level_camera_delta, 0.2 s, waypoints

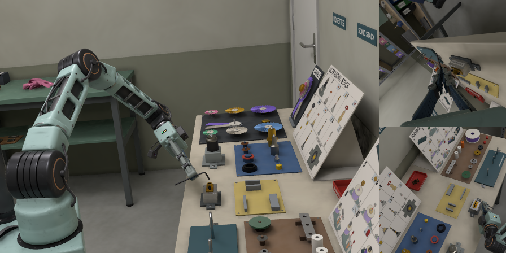R -52 565 1283, 38 42 -83, 33 77 54, 3. Base. Camera 646, -3 31 95, 100 10 0

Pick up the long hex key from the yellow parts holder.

R500507499500500501497
